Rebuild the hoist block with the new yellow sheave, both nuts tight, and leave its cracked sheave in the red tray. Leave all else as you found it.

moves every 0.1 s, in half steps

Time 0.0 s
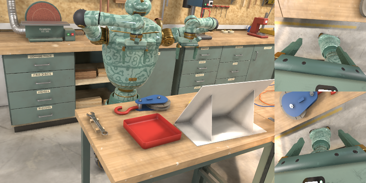C523 R503600582500600500404500471110e431544586 L584599628500600500404500471110e631550684

hold
R499492502 L499492502
R499476504e500482506 L499478504e499488502
R499458504498500499500e499466513 L499460504498500499500e499476502
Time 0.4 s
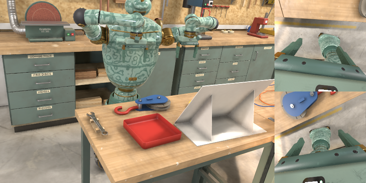C523 R503597582500600500404500471110e431543587 L584595628500600500404500471110e631549684

R499448504e500454517 L499448504e497464503
R499452504e501456515 L500450504e497462503
R500458500e503458514 L500456500e497462503
R501462498e502460511 L501464496e496464500
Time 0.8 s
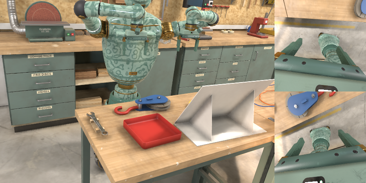C523 R503587582500600500404500471110e431534590 L584585629501600499404500471110e630542685

R501474498e503466510 L501476498e498470499
R501492498502500501500 L500490500502500501500e501486498
hold
R501502498500500500500
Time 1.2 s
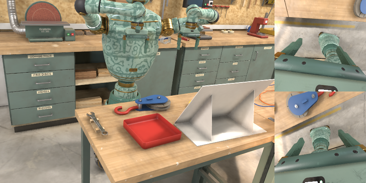C523 R503585582499600501404500471110e432529591 L584584628500600500404500471110e630538684

hold
hold
R499498504
R499502504503502497500
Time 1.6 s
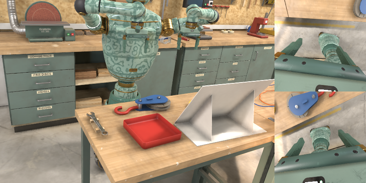C523 R503585582500600500404500471110e431529591 L584583628500600500404500471110e630538684

R497506507508508495500e486508499
R493512512517514489500e477510500
R493516519525522484500e461516500
R494518528535530477500e455522500
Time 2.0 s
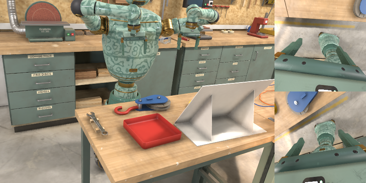C523 R502588585510599514402512485110e427532591 L584583628500600500404500471110e630538684

R496516533541540473500e443526504
R500512532548550469500e432530508
R506504530558558467500e425540512
R508490523567568466500e423542517
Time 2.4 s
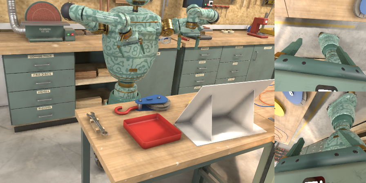C523 R503590592541583539410531530110e413538593 L584583628500600500404500471110e630538684

R508480507573578466500e417544526
R506472490579584466500e417548532 Le500500500
R498468467583588468500e419550537
R487472444588590472500e421550544
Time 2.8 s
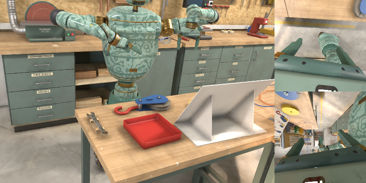C523 R504585589577550540446516583110e397547599 L584583628500600500404500471110e630538684

R474480428589590475500e427546549
R458496419588586478500e432544553
R447510415584580481500e444538551
R439522420577572483500e450536551
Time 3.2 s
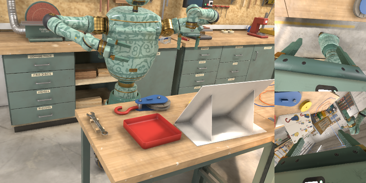C523 R494585571598519500509455589110e383556609 L584583628500600500404500471110e630538684

R436530432568564486500e458530548
R439536448558554488500e466524543
R450534463547542490500
R463526475534530494500
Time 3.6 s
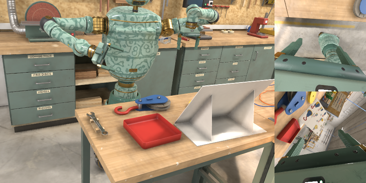C523 R483592561594517472531423556110e376561618 L584583628500600500404500471110e630538684

R477516487519516496500
R491506496506506500500
hold
hold
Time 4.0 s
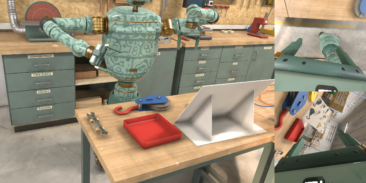C523 R481593560593519468533420550110e375562620 L584583628500600500404500471110e630538684

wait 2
R500498500
R501498498501502498500
R501496492504506500500
R501492481509512499500
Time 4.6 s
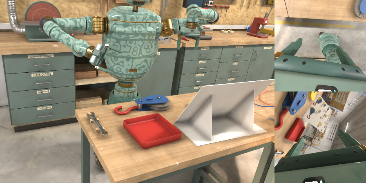C523 R481593558592519466534419547110e375562620 L584583628500600500404500471110e630538684

R501488470511518498500
R500488461518524498500
R496488455522530498500
R495488453529536496500
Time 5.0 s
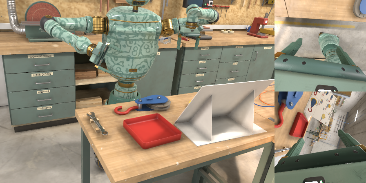C523 R480591550585523452540413528110e376561617 L584583628500600500404500471110e630538684

R492492454533540498500e513490484
R489494457537542499500e510490485
R483504466543544500500
R482510476545546500500
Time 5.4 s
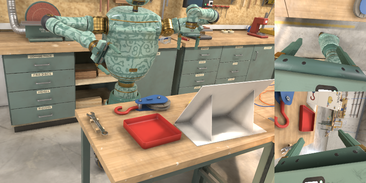C523 R478590542570536439542410495110e379558613 L584583628500600500404500471110e630538684

R479512488548546504500e516486481
R468522498555550502500
R457532511565556499500
R450534524567558498500
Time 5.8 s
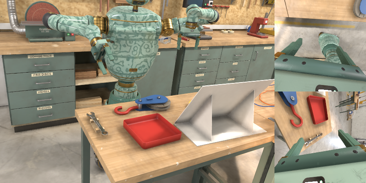C523 R471596542543566438528425440110e383555610 L584583628500600500404500471110e630538684

R451532537566556500500
R455524551564552506500e515482489
R461516562561548509500
R464506565556542511500
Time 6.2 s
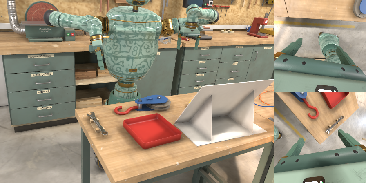C523 R462600551524587458505456410110e385551608 L584583628500600500404500471110e630538684

R468496567549536512500e516476491
R472490566544530513500e514482492
R477486560537524514500e514486491
R480482550531520514500
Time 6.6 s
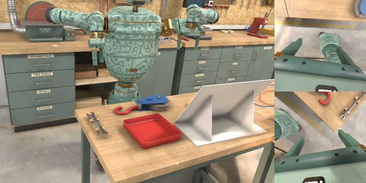C523 R456598565507599486484487402110e387547607 L584583628500600500404500471110e630538684

R483482543525516512500
R486484535522510511500e505488498
R490486526516506508500e506494496
R493492517509504504500
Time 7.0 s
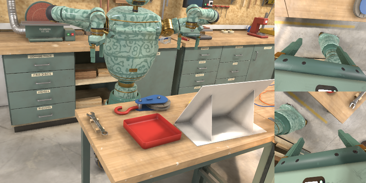C523 R453595571501600498478498403110e389544606 L584583628500600500404500471110e630538684

R497496507504502501500
R499498504
hold
hold
L498502499500506500500
